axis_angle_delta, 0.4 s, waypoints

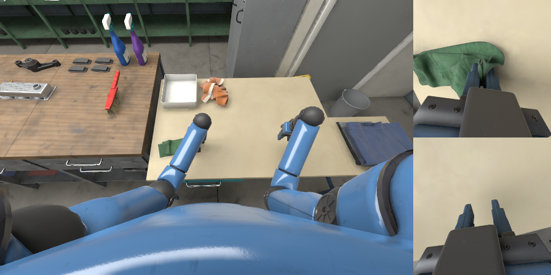R 454 -406 901, 17 -3 -98, -19 -98 0, 35. L 492 47 819, 6 26 -96, -21 -94 -26, 14. Base. Camera 95 -4 1596, 48 -3 -88, -6 -100 0

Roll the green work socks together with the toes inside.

right position: 0.0 0.0 0.0
left position: 0.1 0.6 -0.2; rotation: 0.99 -0.12 0.00 1.4; gripper: 0.6
base: 0.0 0.0 0.0
